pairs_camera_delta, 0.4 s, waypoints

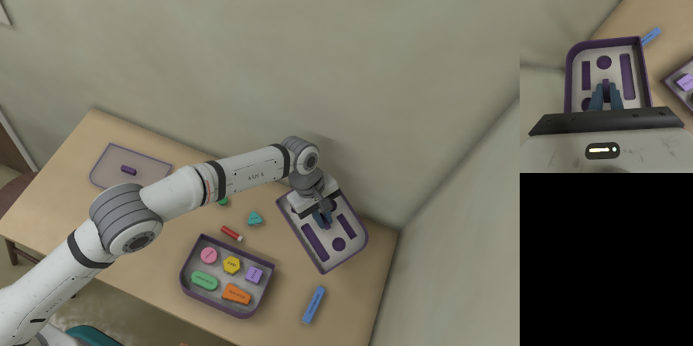R 155 115 1086, 34 67 66, -85 52 -10, 12. Base. Camera 1140, 9 -52 -85

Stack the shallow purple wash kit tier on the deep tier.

position x=-27 y=+8 z=-10 rotation rx=+8.9 ry=+9.6 rz=+22.5 grip=-12
